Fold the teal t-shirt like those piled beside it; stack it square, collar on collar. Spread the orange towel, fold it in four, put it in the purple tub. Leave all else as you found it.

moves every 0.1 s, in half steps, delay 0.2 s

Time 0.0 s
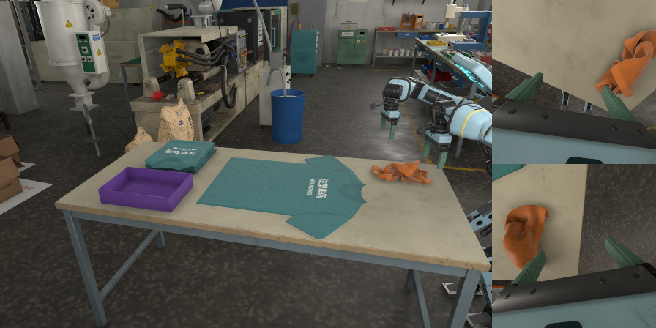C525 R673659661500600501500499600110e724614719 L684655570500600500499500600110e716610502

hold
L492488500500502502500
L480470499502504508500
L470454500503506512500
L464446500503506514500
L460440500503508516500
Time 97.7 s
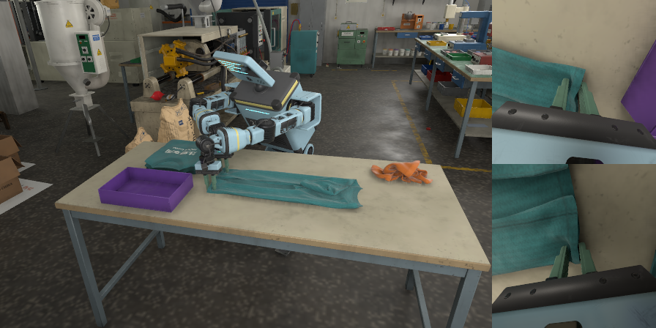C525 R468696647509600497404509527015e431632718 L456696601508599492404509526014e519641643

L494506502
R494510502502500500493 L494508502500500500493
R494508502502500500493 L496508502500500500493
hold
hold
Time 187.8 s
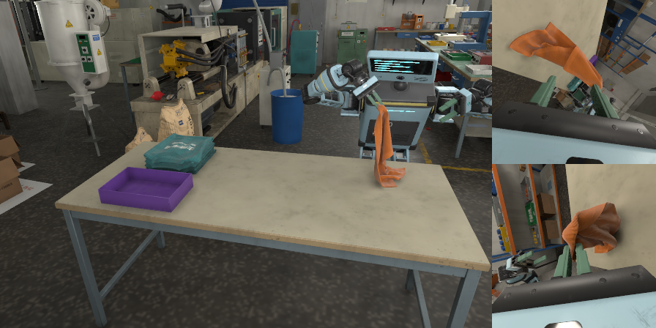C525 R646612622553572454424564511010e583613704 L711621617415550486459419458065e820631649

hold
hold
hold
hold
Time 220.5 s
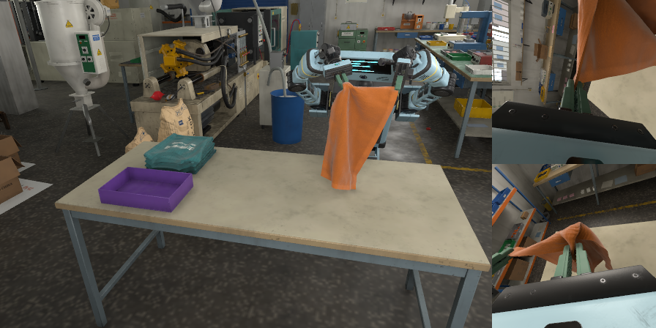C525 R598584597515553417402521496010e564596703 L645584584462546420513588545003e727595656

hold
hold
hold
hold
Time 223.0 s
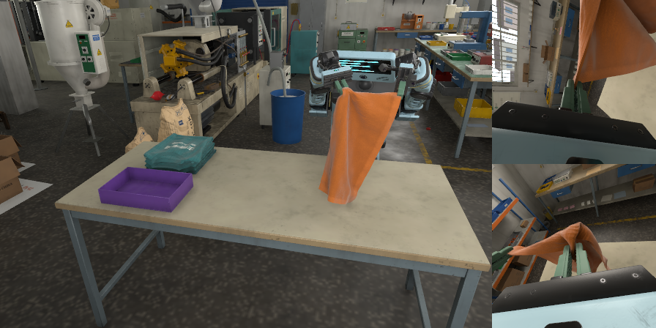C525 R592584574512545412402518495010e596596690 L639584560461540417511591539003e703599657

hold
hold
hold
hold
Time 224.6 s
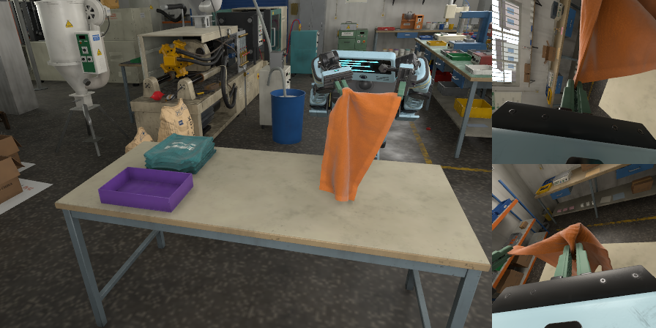C525 R592584574512545411402517496010e597596689 L638584560462539416511592538003e703599657

hold
hold
hold
hold
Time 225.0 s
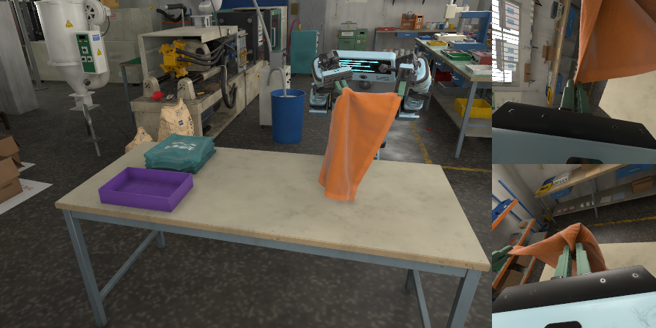C525 R592584574512545411402517496010e597596689 L638584560462539416511592538003e703599657

hold
hold
hold
hold
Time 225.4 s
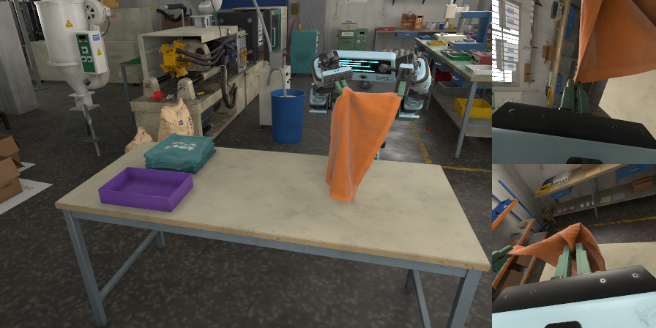C525 R592584574512545411402517496010e597596689 L638584560462539416511592538003e703599657

hold
hold
hold
hold
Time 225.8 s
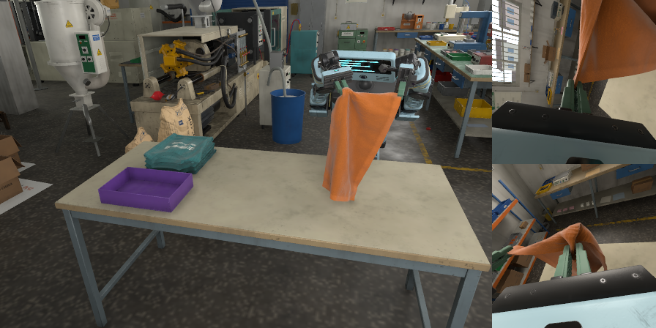C525 R592584574512545411402517496010e597596689 L638584560462539416511592538003e703599657

R500502500e448508505 L502506502
R500512504 L502514506
R498518508 L502520506
R502522508 L502520508
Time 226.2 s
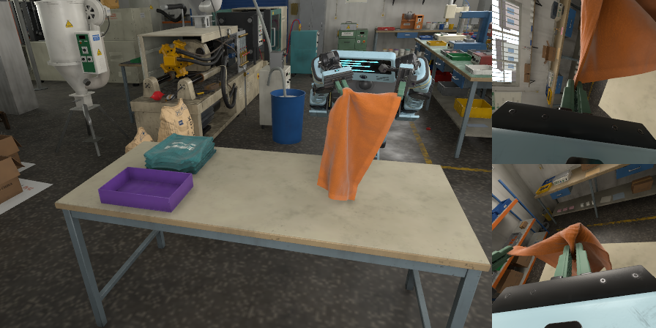C525 R592584574511545411402517496010e587598690 L639584560462539416511592538003e706600656

R504524508 L505526512502500500500
R503534512502500500500 L507536518e545506486
R503544516504502500500 L505542522502500500500
R505546520506502500500 L507544526504500498500
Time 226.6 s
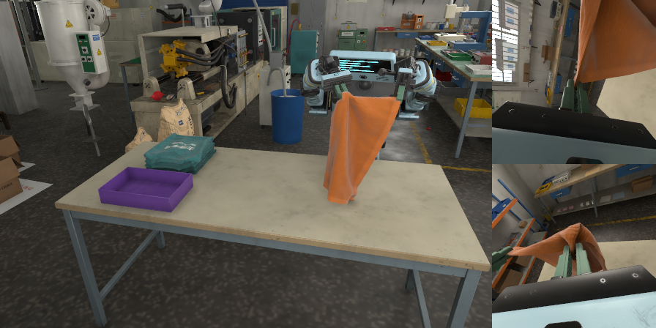C525 R592590576511545411402517496010e575602693 L639590562462540417511592539003e714602653

R507546524510502501500 L509548528506500496500
R507548528512502499500 L510548531508500496500
R508550530514502499500 L510550533508500496500
R508550530514502499500 L510550535508500496500
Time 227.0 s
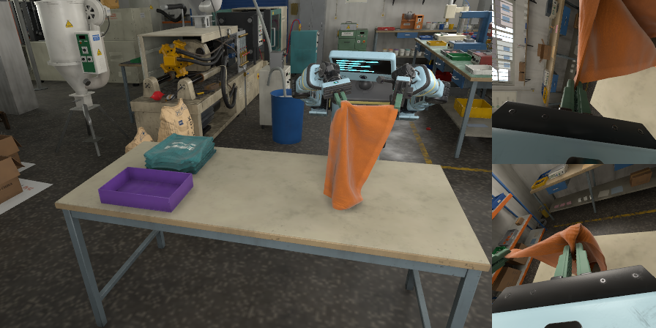C525 R593600581510550414402518498010e566605696 L641600568463543418512590541003e723605651

R510550533514502499500 L510550537508498496500
R510550537514502499500 L512550537508498496500e528506497
R510550539514502499500 L512550539510500497500e530504500
R512550541514502497500 L512548543510500497500
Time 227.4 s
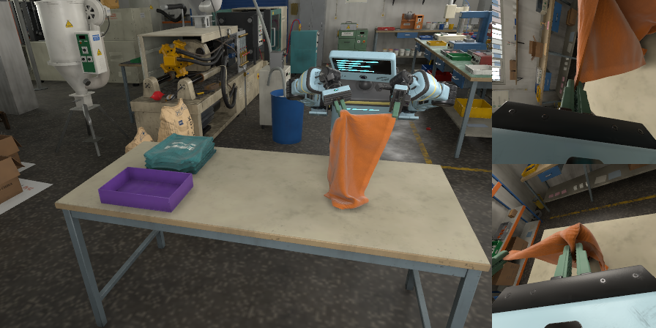C525 R596611588510558419402519502010e560607699 L643611576464548420513587547003e730608650

R512546541514502497500 L512548543508500496500
R512544543516502499500 L512546543508500496500
R512544545514502499500 L514544543508500496500
R512542547514502499500 L514542543508498496500
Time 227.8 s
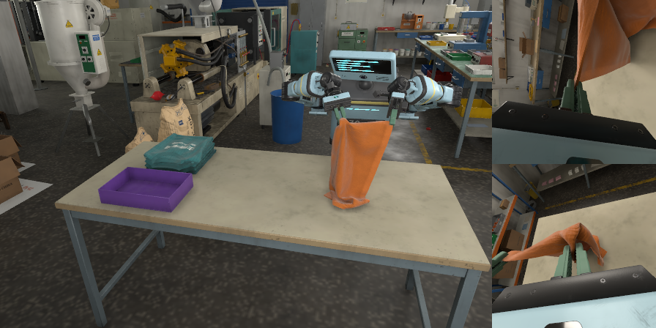C525 R598622597510566426402521505010e554610702 L645621585466554423515584552003e736610649

R514538545514502499500e485498515 L512540543508498496500
R514536545512502499500 L514536543508500496500
R514532545512502499500 L514534541508500496500
R512530543512502499500 L512532541508500496500e514500503
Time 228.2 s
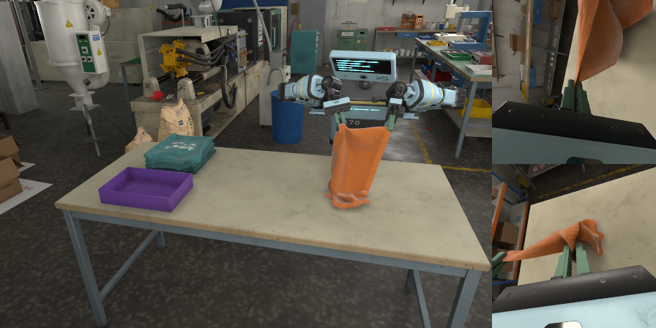C525 R601631607510573432403521508010e550610705 L648630595467558426516581557003e741612649

R512528541510502499500 L510528537506500498500
R510524537510502499500 L510524535506498498500
R507514524 L507516522
R503506510 L504506508
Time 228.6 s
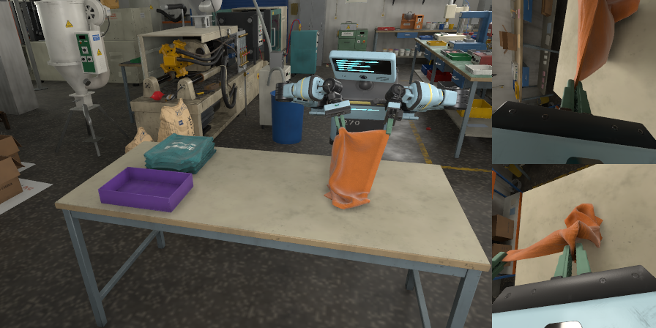C525 R603637617510578438403521511010e548612707 L651637603469562428517578560003e744613649

hold
L500500500
hold
hold
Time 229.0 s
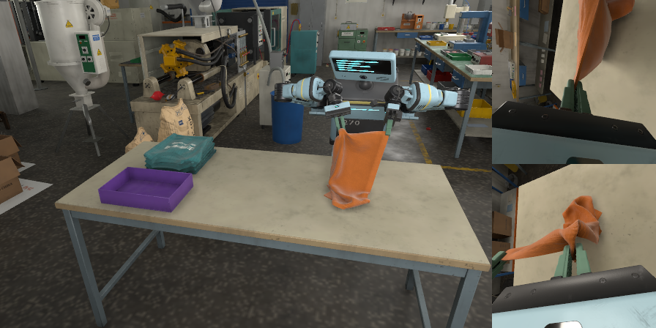C525 R604639619510579440403522511010e547612708 L651638605469563429517577561003e744613649

hold
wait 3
R503508514504502500500 L503510514504500498500
R509518528508502498500 L508520530508500496500
R510522537510502499500 L512524539508500496500
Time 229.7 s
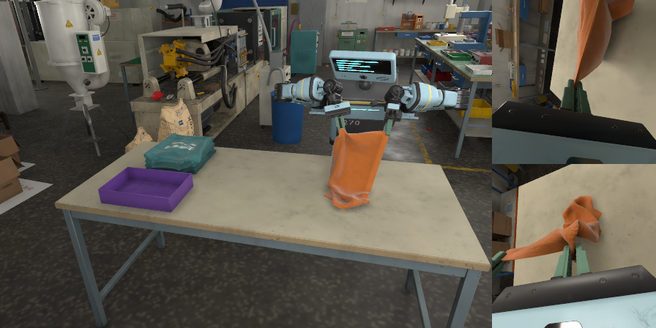C525 R604639619510579440403522512010e547612708 L651638606469564429517577562003e744613649

R512524541512502499500e491496512 L512528541508500496500
R514530545512502501500 L514532545510500497500
R514532545512502501500 L514534547510500497500
R512532545512502499500 L514536545510500497500e506500502
